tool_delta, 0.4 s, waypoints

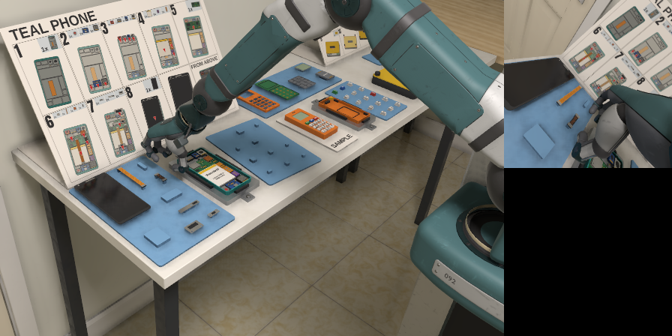R -143 675 937, 1 100 2, -83 0 56, 25, tips 16 18 107, 16 73 108, 6 43 74. Base. Camera 1507, 4 58 81, 100 -7 0

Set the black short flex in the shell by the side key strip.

R502500502499500500496t501503499i501498499m500501500 B500500500
